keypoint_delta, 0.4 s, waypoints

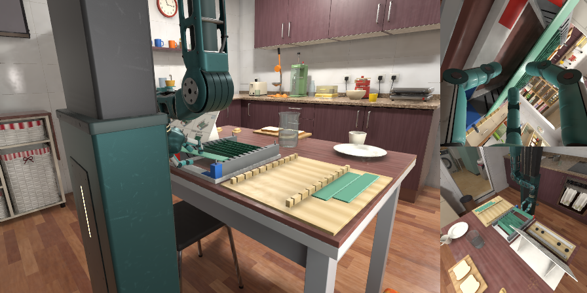R -103 253 840, 53 58 62, 37 -82 44, 40, tips 0 -28 153, 24 14 153, -25 14 152. Base. Camera 322, -1 26 97, 100 2 0

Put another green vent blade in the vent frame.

R516500518497503498501496502t500501500i499500500m501500500 B500500500
